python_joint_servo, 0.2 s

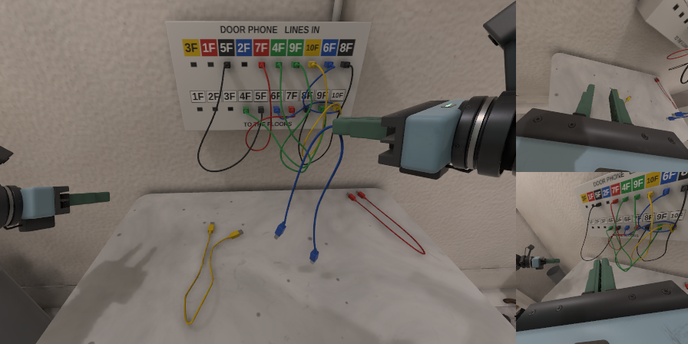R joints 150 58 -89 132 53 -41 -116, 526 -105 1112, 76 61 -21, 62 -78 -1, 2. L joints 105 83 -67 117 -103 34 35, 590 355 928, 79 -38 -48, -25 -92 31, 28. Torso joints 285. Base. Head 2 31. Camera 241 3 1209, 86 3 -51, 3 -100 0
right.servo_j([2.614, 1.014, -1.558, 2.304, 0.917, -0.724, -2.020])
right.gripper.move(0.002)
left.servo_j([1.835, 1.443, -1.175, 2.036, -1.797, 0.587, 0.610])
left.gripper.move(0.028)
torso.move(0.285)
base.move(0.000, 0.000, 0.000)
head.move(0.035, 0.540)

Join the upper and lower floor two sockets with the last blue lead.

right.servo_j([2.612, 1.090, -1.588, 2.260, 0.999, -0.659, -2.151])
right.gripper.move(0.000)
left.servo_j([1.835, 1.443, -1.175, 2.036, -1.798, 0.588, 0.610])
